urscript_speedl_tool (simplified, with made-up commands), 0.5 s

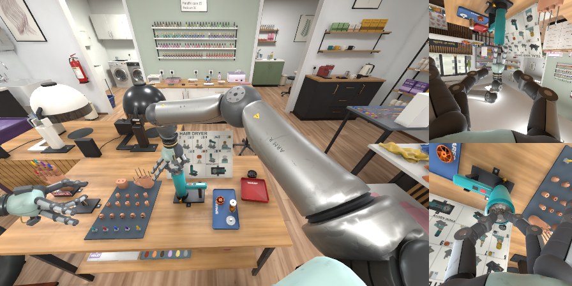R -180 507 474, 1 100 -1, -89 0 -46, 9, tips 0 -15 145, 23 102 129, 0 12 147, -23 102 129. L -458 428 298, 78 34 52, -55 -1 83, 43, tips 0 32 145, 23 -103 129, 0 -29 147, -23 -103 129. Base. Head -24 36. Camera 729, 0 59 80, 100 0 0

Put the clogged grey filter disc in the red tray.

right: speedl(in_tool([0.003, -0.005, -0.040, 0.00, 0.00, 0.00]), a=5)
right: rq_move(255)
right: set_thumb([0.000, 0.025, -0.008])
right: set_index([0.000, -0.022, 0.018])
right: set_middle([0.000, -0.036, -0.016])
right: set_ring([0.000, -0.019, 0.018])
left: speedl(in_tool([0.000, 0.000, 0.000, 0.00, 0.00, 0.00]), a=5)
left: rq_move(167)
left: set_thumb([0.000, 0.000, 0.000])
left: set_index([0.000, 0.000, 0.000])
left: set_middle([0.000, 0.000, 0.000])
left: set_ring([0.000, 0.000, 0.000])
set_base([0.000, 0.000, 0.000])
set_head([0.00, 0.00])
